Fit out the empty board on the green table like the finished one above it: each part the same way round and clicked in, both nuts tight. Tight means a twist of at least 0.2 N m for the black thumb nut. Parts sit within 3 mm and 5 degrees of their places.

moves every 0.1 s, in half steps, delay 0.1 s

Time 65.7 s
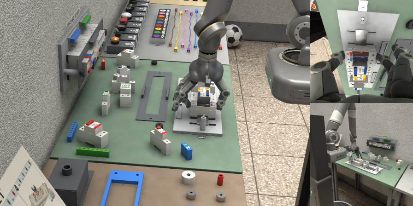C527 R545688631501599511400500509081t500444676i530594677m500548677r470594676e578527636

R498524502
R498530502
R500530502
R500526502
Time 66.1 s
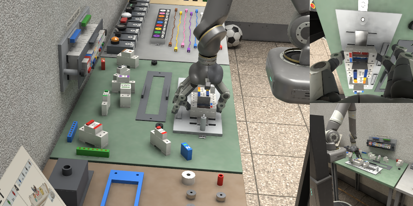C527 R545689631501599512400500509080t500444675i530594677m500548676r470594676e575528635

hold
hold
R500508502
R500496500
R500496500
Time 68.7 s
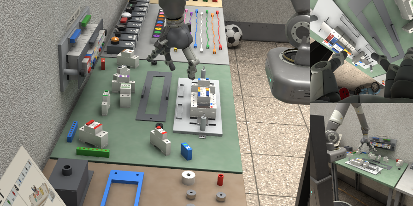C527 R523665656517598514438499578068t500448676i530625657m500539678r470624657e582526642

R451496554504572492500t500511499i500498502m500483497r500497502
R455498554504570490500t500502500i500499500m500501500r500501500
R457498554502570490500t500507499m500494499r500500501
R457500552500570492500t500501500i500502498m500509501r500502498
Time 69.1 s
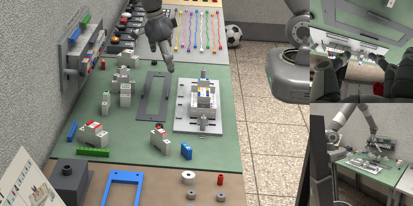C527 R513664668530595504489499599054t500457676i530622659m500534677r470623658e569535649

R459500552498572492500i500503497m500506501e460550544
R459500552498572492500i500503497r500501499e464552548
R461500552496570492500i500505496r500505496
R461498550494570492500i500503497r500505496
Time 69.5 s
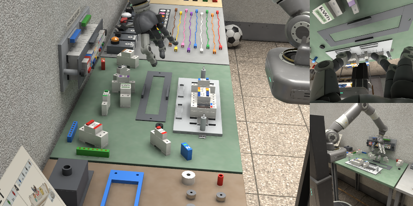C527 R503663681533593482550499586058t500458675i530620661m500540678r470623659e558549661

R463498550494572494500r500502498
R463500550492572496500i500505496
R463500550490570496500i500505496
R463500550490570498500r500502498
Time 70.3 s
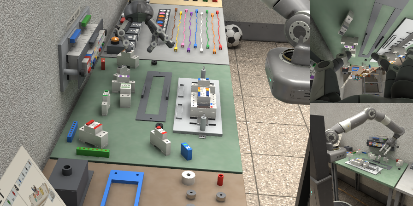C527 R486663701501586449600499499058t500458675i530624657m500540678r470623659e556564677

R461500552492572506500
R461502550492574508500
R459504552494574508500
R457508554494572508500
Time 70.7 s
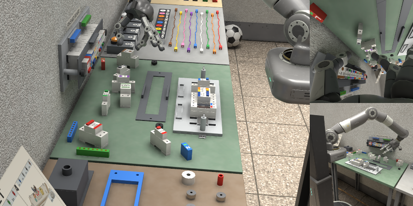C527 R476663715466581453580499440058t500458675i530625657m500540678r470622659e560564682

R453510556496572510500
R449518562498574510500
R447526563498572510500
R445548563500562510500
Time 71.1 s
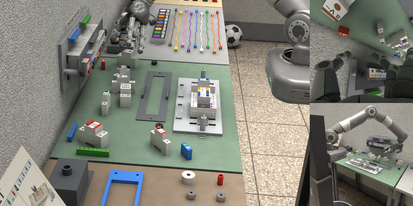C527 R464667729440577476536499407058t500458675i530625657m500540678r470622659e559563680

R447568561502552508500
R464574542502532504500e483548517
R483568519e491544520
R496546506r500502498
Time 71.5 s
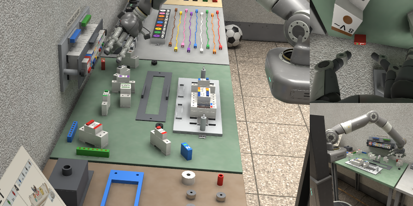C527 R455682739434575491512499401058t500458675i530625657m500540678r470622659e555574684

R500526498r500504496
R500510498r500504496
hold
hold
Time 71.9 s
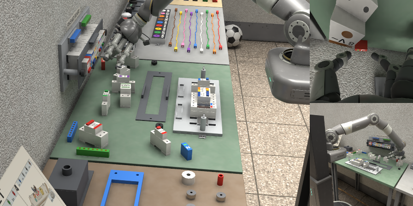C527 R455685739434574492512500401058t500458675i530625657m500540678r470622660e555576685

hold
R490514498
R482528497
R480532497
R482524499t500504500m500496500r500503497
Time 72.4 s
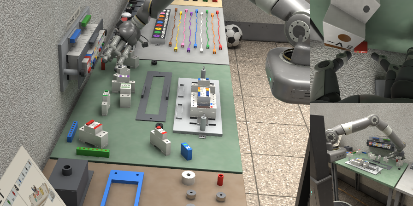C527 R453690738434575492512500401058t500458675i530625657m500540678r470622660e552581685

R490514498m500495500
R496506498t500504500m500495500
R498502500t500507499i500498502m500489498r500502498
R500500500t500502500i500500501m500499500r500504497
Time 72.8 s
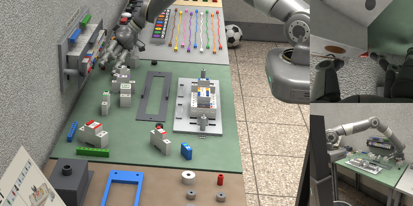C527 R451692738434575492512500401051t500461676i530625657m500536678r470621660e551583685

Rt500504500m500496500
Rt500504501m500497501
hold
Rt500504499m500493498
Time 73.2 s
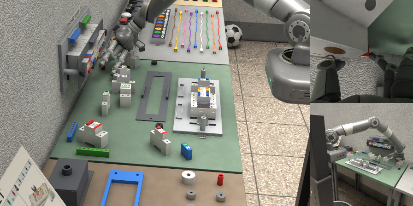C527 R451692738434574492512500401042t500465676i530624658m500531678r470624658e551583685

Rt500516495i500498502m500474491r500495504
Rt500528489i500494505m500458480r500493506
R502496500t500532487i500491507m500454477r500493506
R508488500t500533487i500491507m500453476r500492506
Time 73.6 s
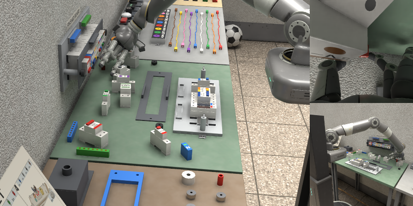C527 R451692738434574492512500401037t500468675i530621660m500528677r470621660e551583685

R514480503i500492506r500492506
R518474503i500492505r500492506
R516476501i500493505r500492505
R510482500i500494504r500492505
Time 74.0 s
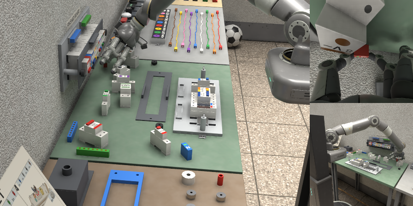C527 R453689738434574492512500401037t500468675i530610669m500529677r470612667e553579685

R506492500i500495503r500493504
Ri500499501r500493504
Ri500499500
hold
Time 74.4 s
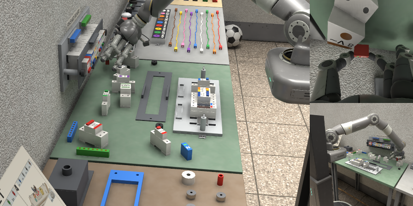C527 R455686738434574492512500401037t500468675i530604672m500529677r470602673e554577685

Rr500497501
R500488500i500497502
R500468500i500495502r500498501
R508448492500496500500i500496502r500497501
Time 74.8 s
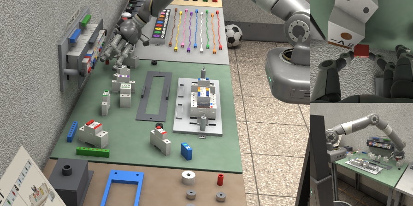C527 R455685739434574492512500401037t500468675i530603673m500529677r470598675e554576684

R521434477500486500500
R536440458500468500500i500497501
R551458438500446500500
R559480431498432498500
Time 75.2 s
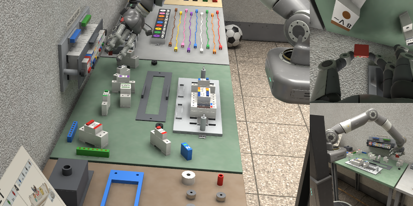C527 R459673733435574484524501403037t500468675i530598675m500529677r470595676e558567682

R557492433498426498500i500498501
R551498438498426498500
R547498442498426498500
R545498444498426500500
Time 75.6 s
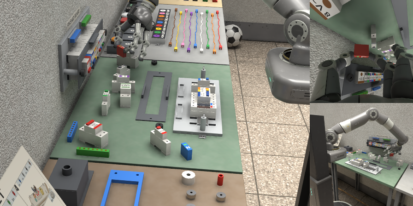C527 R472670718452575454570501429037t500469675i530595676m500529677r470595676e561568686

R543498444498426500500
R541498446498426498500e480546507
R537498446498426498500
R539498448498428498500
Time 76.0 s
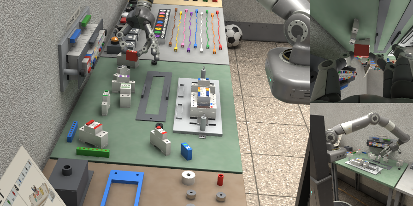C527 R482669705484575436597501477037t500469675i530594677m500529677r470595676e558575688

R537498446498426498500
R535498444498426498500
R535500444498426498500
R537498444498426498500
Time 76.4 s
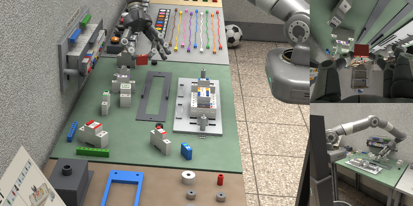C527 R491668694521575437595500531037t500469675i530594677m500529677r470595676e551580683

R537496444500426498500
R537498444500426498500
R537498444500426498500e485460445
R539498444500426498500
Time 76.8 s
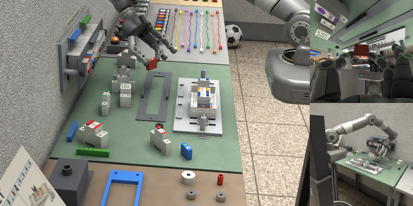C527 R500668682551575458564500577037t500469675i530594677m500529677r470595676e545575672

R541496444500426498500
R541496442500428498500
R541496440500428500500
R543496440500426500500e521438439
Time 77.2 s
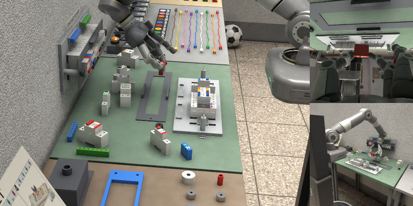C527 R509667671566574491514500599037t500469675i530594677m500529677r470595676e545563658

R545496438500428498500e525442443
R545496438500428498500e529442441
R547496438500428500500e537442442
R551496436500430500500
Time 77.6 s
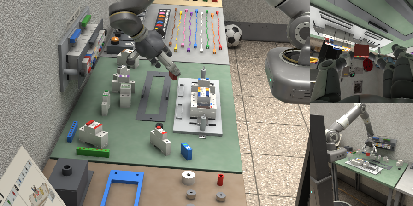C527 R520666657559574532452500588037t500469675i530594677m500529677r470595676e553546642

R555494435500430500500
R555496433500430500500
R559496431500430500500
R566504427500432498500
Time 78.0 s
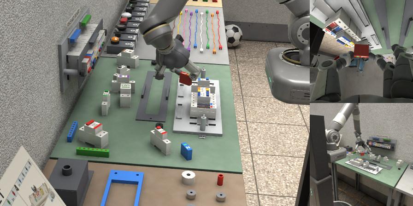C527 R532666643532574558413499549037t500469675i530594677m500529677r470595676e564534629

R568516423500436498500e532476454
R555530437500452500500e508494466
R532540466498476500500
R511540489498494498500
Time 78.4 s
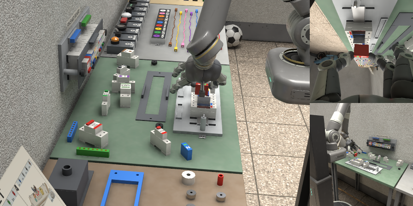C527 R544669629506574567401499511037t500469675i530594677m500529677r470595676e568532621

R502530498
R500516500
hold
hold
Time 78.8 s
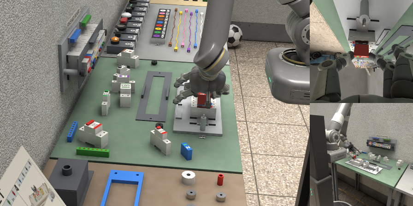C527 R545676627505574567400500508037t500469675i530594677m500529677r470595676e562536620

R500500500
hold
R500504500
R500508502
